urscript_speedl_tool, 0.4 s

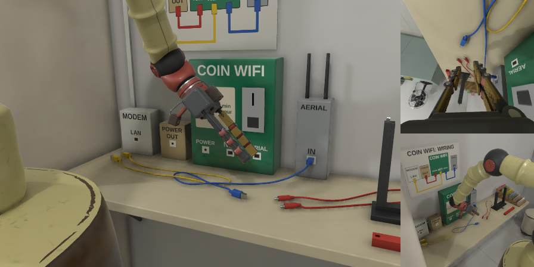R 91 250 773, 61 72 -32, 29 18 94, 33. Camera 350, -1 25 97, 100 3 0

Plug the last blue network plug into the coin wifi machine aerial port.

speedl(in_tool([0.051, -0.040, 0.006, 0.22, 0.47, 0.88]), a=5)
rq_move(191)
